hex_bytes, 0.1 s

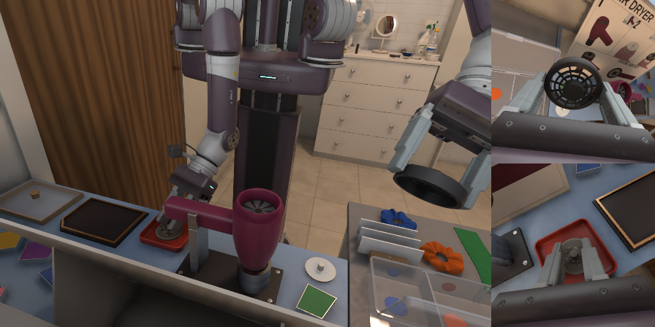R -144 411 475, -46 67 -58, -79 -1 61, 28. L 245 180 305, -50 72 -49, -86 -37 34, 79. Base. Camera 443, 2 48 88, 100 -5 0

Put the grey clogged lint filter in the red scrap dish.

808802800800800800B4E800800800800800800439800800800
